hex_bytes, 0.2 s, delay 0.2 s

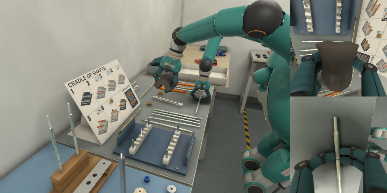R 354 557 1087, -2 100 0, 93 1 -36, 7, tips 0 -15 128, 12 9 129, -12 10 128. L 85 338 800, -25 96 10, -89 -27 37, 27, tips 0 24 146, 12 -21 147, -12 -20 147. Base. Camera 554, 0 43 90, 100 -1 0

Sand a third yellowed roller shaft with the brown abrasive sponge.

800800800800800800C9B8007E9808800820806800812805800800800800800800D10800800800800800800800800800800800800
